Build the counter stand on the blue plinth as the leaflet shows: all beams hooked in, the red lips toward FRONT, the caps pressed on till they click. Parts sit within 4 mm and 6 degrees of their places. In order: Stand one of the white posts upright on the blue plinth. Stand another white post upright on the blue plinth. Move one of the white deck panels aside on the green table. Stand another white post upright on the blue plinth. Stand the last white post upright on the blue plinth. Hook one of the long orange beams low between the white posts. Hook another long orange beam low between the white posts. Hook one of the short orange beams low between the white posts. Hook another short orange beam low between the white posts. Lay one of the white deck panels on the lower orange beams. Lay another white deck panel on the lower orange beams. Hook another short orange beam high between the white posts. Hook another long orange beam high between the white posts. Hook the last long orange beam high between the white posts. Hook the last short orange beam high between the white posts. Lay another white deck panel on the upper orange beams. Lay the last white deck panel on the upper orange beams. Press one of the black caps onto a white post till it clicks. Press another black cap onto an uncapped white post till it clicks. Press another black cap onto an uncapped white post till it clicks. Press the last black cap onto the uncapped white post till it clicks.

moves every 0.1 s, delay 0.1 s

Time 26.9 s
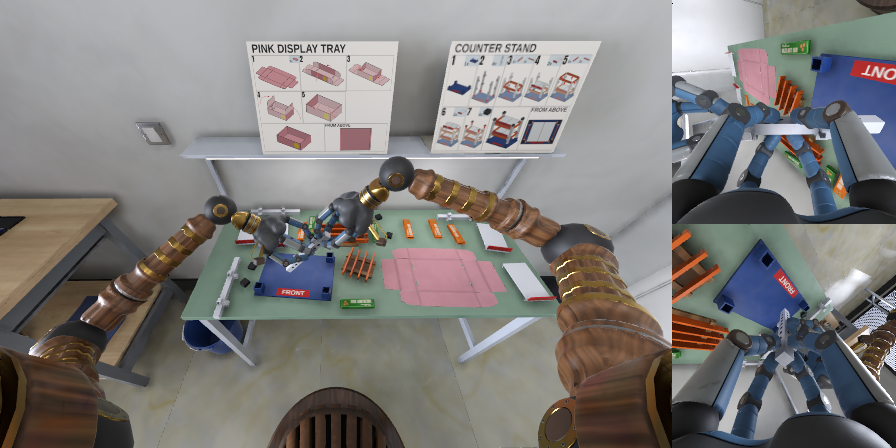C545 R493630364439579498421439503020t500482679i519500679m500521680r480500680e631595327 L477646364578562501457555429027t500526677i523502677m498479677r480498677e360630284 E500546

Rt500505500i494500500
Rt500505500i499500499
Rt500504497i493500496m500493497r511500496
Rt500510493i482499489m500482491r522500489 Lt499489494i485489492m511511494
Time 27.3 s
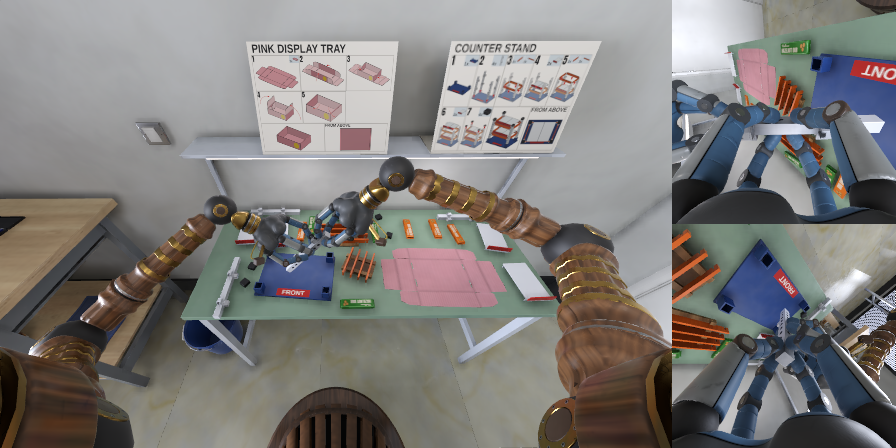C545 R493630364439579498421439503018t500486680i516500680m500523679r479500679e631595327 L477646364579562501457556429027t500526677i523502677m498479677r480498677e360630284 E500546

Rt500516488i473499482m500472483r530500482
Rt500513492i478500486m499479488r523501486
Rt500512493i479501488m499481490r522501488
Rt500511493
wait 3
Lt499492496i489492494m507508496r510508495
Lt500497499i496497499m503503499r503503499
Lt500501500i501500500m500499500r499500500
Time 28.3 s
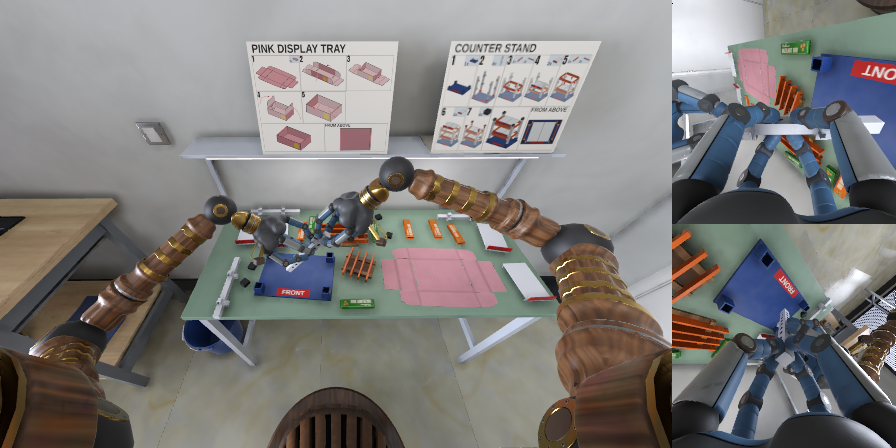C545 R493630364439579498421439503015t500487678i515500679m500521678r482499679e631595327 L477646364579562501457556429027t500526677i523502677m498479677r480498677e360630284 E500546

Lt500501500i501500500m500499500
Lt500502500i502499500m501498500r498501500
Lt500502500i503499500m501498500r498501500
Lt500503500i504499500m501496500r496501500
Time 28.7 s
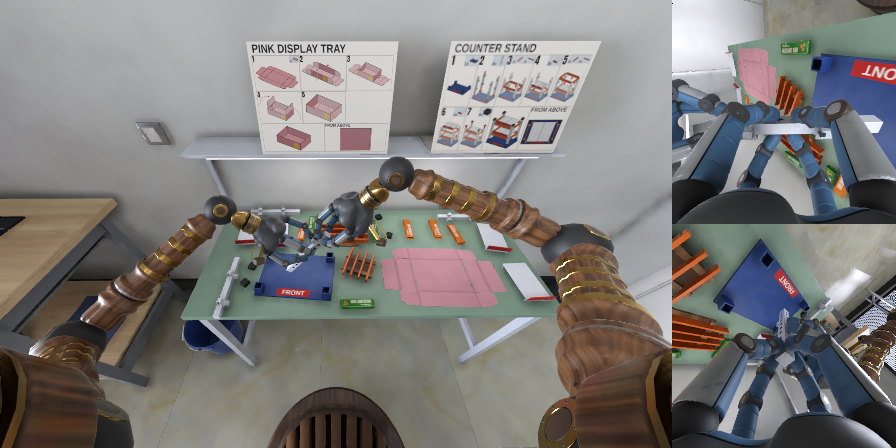C545 R493630364439579498421439503015t500487678i515500679m500521678r482499679e631595327 L477646364579562501457556429032t500528678i525503678m497477677r477497678e360630284 E500546

Lt500503499r497501499
Rt500511494i479501487m499480488r522502487
L501500499
L499499499t500500501i502499500m501496500r495501501
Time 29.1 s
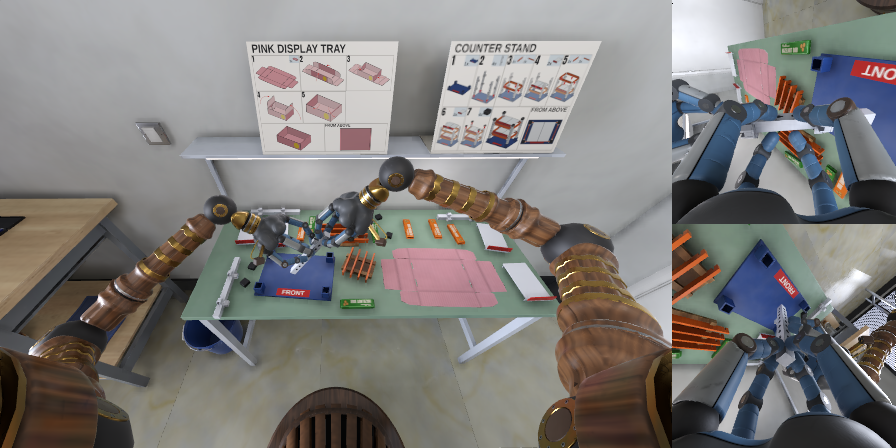C545 R493630364439580498420440503015t500487678i515500679m500521678r482500679e631595327 L477646364579562501457556429039t500532677i529502678m498473677r474498677e360630284 E500546

L491492499i503499501m501495501r494501502
L481484499t500500502i503499501
L473482499502502501500t500501501m501497501r497501501
R500498499501499500500 L469486498505504503500i502499500m501498501e487486494
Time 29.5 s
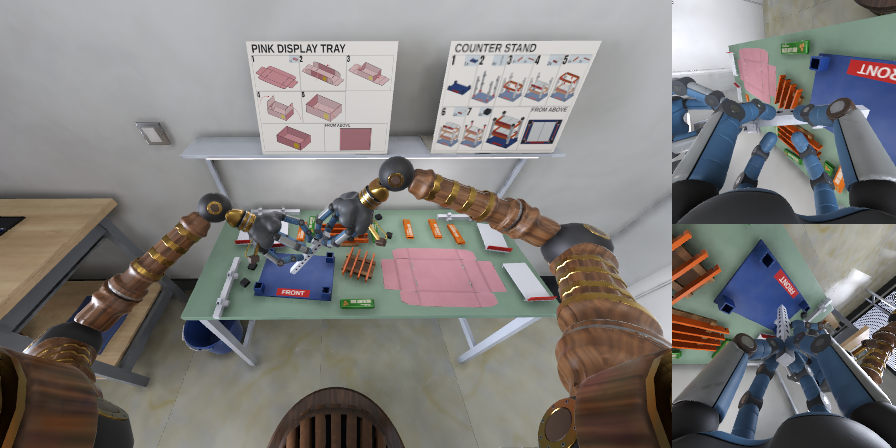C545 R493630364439580498420440503015t500487678i515500679m500521678r482500679e630595327 L471641364578562501457556429043t500532678i531501679m499469678r469499679e357627282 E500546

R500496503505493497500e495489508 L465499497512510506500e487486492
R500493507510486494500e490479515 L462511496518517510500r499500500e488488491
R500490511514479491500i478501486m498478487r523502486e484471520 L461519496520521512500e490490492
R499488512516474488500t500513492i475501484m498476485r526502484 L462521495521522512500e491490492
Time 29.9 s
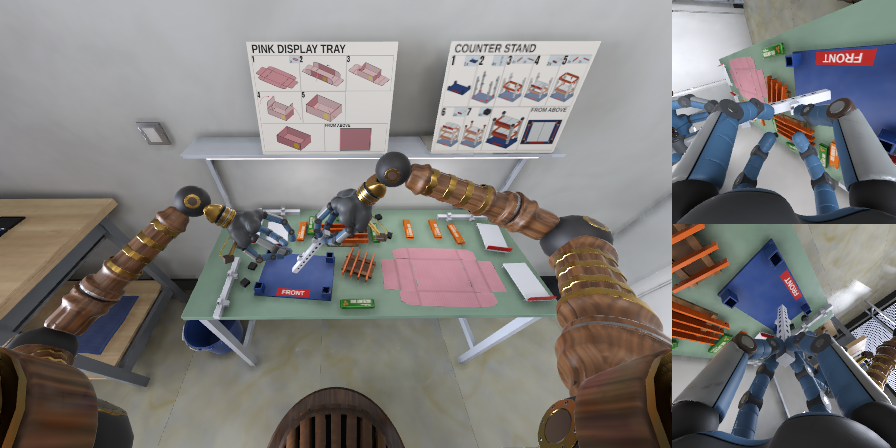C545 R493628366445584498418445485015t500487678i515500679m500521678r482500679e627586332 L455643363571570501439563452045t500533679i533500678m500468679r468500679e351623276 E500546

R499487513515472487500t500515491i473501482m499473483r529502482 L462522496520523512500e490489491
R499486513514471488500t500516490i472501481m499472482r530503481 L462521495519524513500
R500486513513470488500 L463521495518525513500
R500487513512469487500 L463522495517525513500
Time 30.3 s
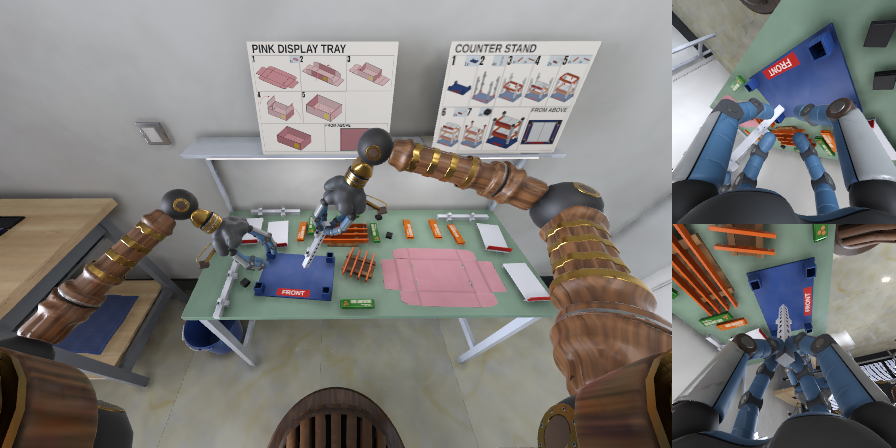C545 R493623372463593497427469439014t500487678i515500679m500521678r482500679e616572341 L437654361558582501418558497045t500533679i533500679m500468679r467500679e348619270 E500546

R500489514510468487500e468471517 L464522495515526512500e491488493
R500491513508468487500e468473515 L463522495514527512500e491486494
R500494513506469487500e467478513 L464521496513527512500e492487494
R501498512505470487500e467483512 L466520496512526511500e493489494
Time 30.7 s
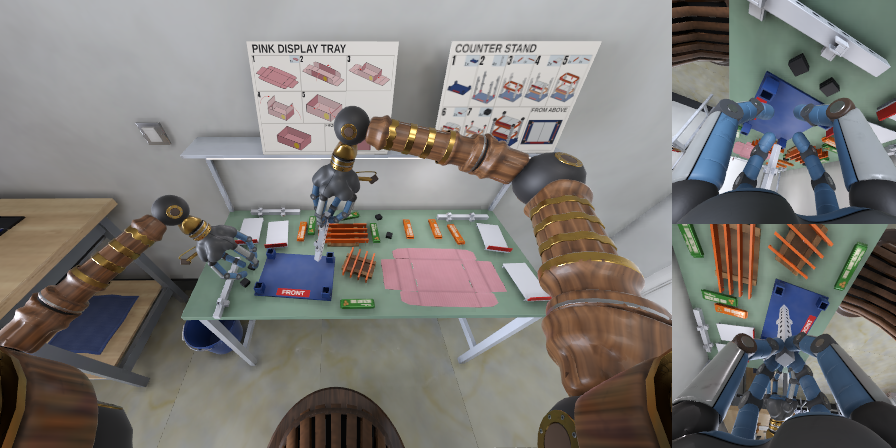C545 R494620379483599497462491408014t500487678i515500679m500521678r482500679e602561348 L420664359543590500418539542045t500533679i533500679m500468679r467500679e344614265 E500546

R503502509503475489500e473490509 L472516496509522510500
R503504506501482491500e480494506 L480511497506516507500
R502503503501490495500 L490505498504508504500
L498501498501502502500
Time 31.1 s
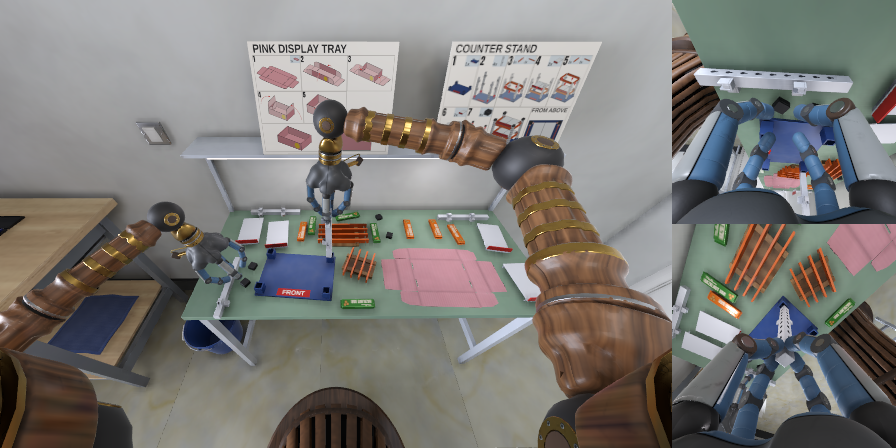C545 R495621383499600497494497400014t500487678i515500679m500520678r482500679e594557350 L409671358532595500431523569045t500533679i533500679m500468679r467500679e342611263 E500546

Ri472502481m498472481
hold
R501499499
hold
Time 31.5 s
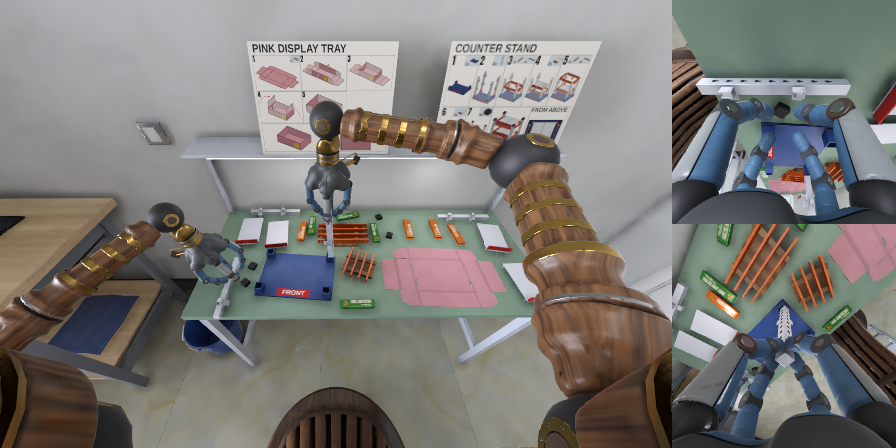C545 R495621383500600498495498400014t500487678i515500678m500520678r482500679e594557350 L408671358531595500431522569045t500533679i533500679m500468679r467500679e342611263 E500546

hold
L502499499
hold
hold
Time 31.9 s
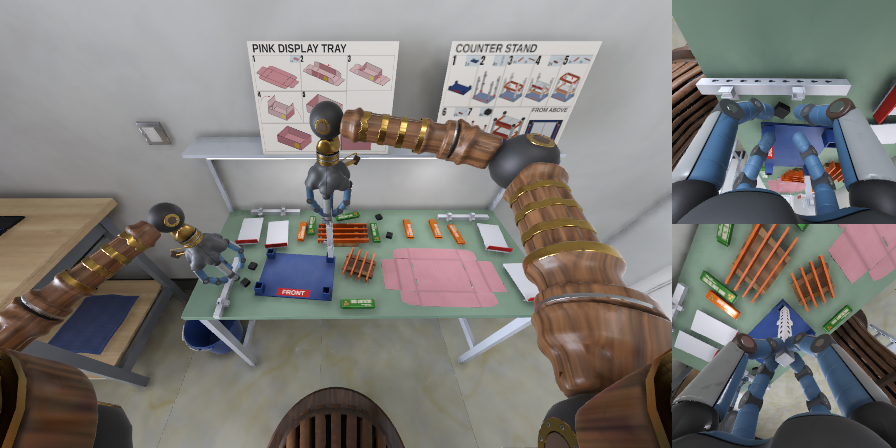C545 R495621383500600498495498400014t500487678i515500678m500520678r482500679e594557350 L409671358531595500431522569045t500533679i533500679m500468679r467500679e342611263 E500546

hold
R502496500500500501500
R503494500501499503500
hold
R502498499
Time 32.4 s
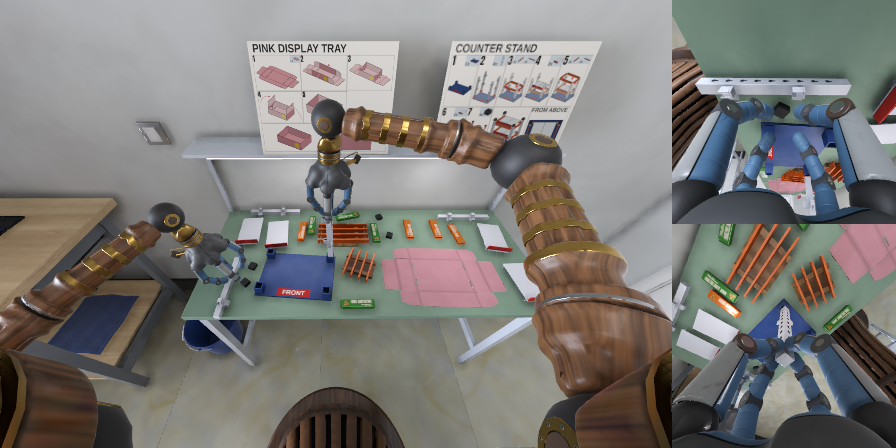C545 R495620383497600499495499400014t500487678i515500678m500520678r482500679e596558350 L409671358531595500431522569045t500533679i533500679m500468679r467500679e342611263 E500546

Rt499515491r529504481
hold
hold
hold
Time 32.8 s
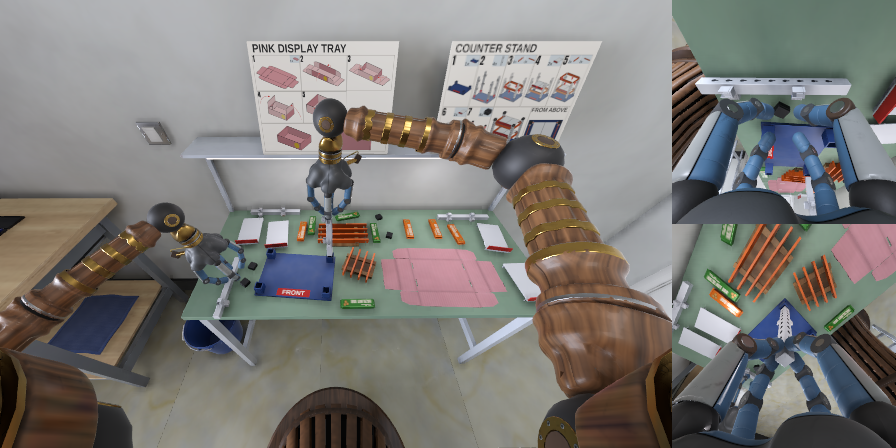C545 R495620384497600499496498400014t500487678i515500678m500520678r482500679e595558350 L409671358531595500431522569045t500533679i533500679m500468679r467500679e342611263 E500546

R503499498
hold
hold
hold
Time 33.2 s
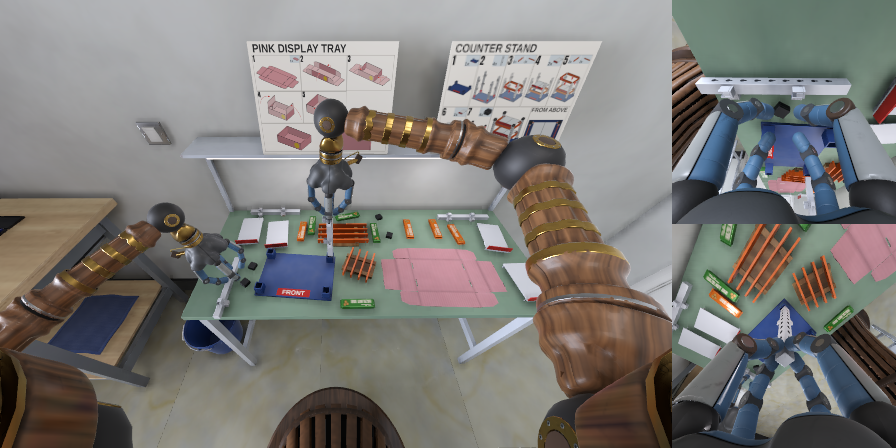C545 R495620383497600499496499400014t500487678i515500678m500520678r482500679e596558350 L409671358531595500431522569045t500533679i533500679m500468679r467500679e342611263 E500546

L494505497500500507500
R500499499t499515491m499471481r530504481 L488512496500500513500
R500500499 L487514496500500514500
R501502499 L489513496500500512500
